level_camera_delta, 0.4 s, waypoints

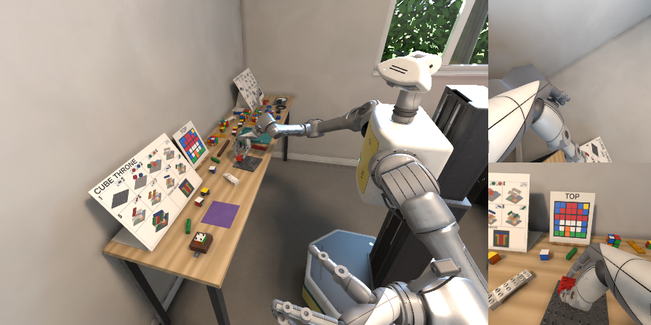R -66 652 1019, -25 85 -46, -88 0 48, 14, tips 15 29 134, 17 70 135, 7 48 68, -11 47 60. L 70 383 204, -77 -5 64, 64 -12 76, 104, tips 9 10 133, 25 -112 135, 6 -113 135, -11 -113 131. Base. Camera 711, -4 56 82, 100 7 0

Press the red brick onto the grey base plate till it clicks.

R501520498500500500486t505541481i508459479m500500500r500500500 L500500500500500500500 B500500500
